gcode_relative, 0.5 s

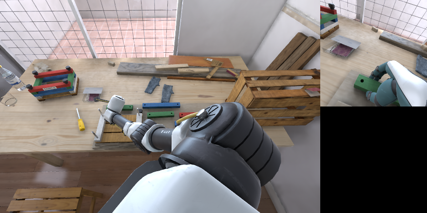R 620 -285 39, 28 22 -93, 62 -79 0, 26, tips 15 26 124, 24 66 126, 6 67 125, -10 41 57, -22 41 52. Base. Head -51 54. Camera 39 -60 793, 37 -45 -81, -77 -64 0

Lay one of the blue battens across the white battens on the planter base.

G91 G1 X0.6 Y-0.1 Z6.0 A0.0 B0.0 C0.0 S37.1
M100 (thumb) -4.2 -45.1 16.8
M100 (index) 3.3 29.2 8.2
M100 (middle) 1.4 26.2 8.3
M100 (ring) 1.1 -0.7 1.1
M100 (little) -0.4 0.0 1.3
